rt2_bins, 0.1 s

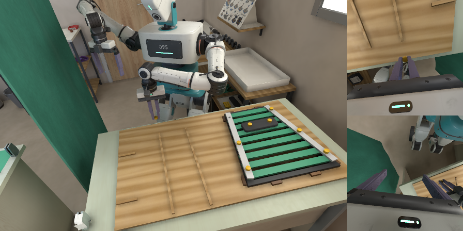R 311 -249 266, 0 0 -100, 0 100 0, 128. L 392 29 84, 0 0 -100, 50 -87 0, 18. Base. Camera 1049 469 724, -69 -35 -64, -38 92 -10

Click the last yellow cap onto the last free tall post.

0 128 128 128 128 128 128 0 121 145 131 128 128 128 255 128 128 128
